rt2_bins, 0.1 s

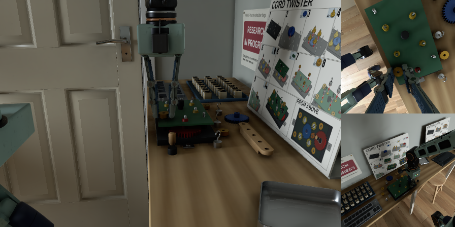R 433 47 67, 0 1 -100, 99 -13 -1, 22. Base. Camera 401 -610 261, 7 95 -30, 100 -8 -2

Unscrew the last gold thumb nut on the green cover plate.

0 128 128 128 128 128 171 230 128 128 128
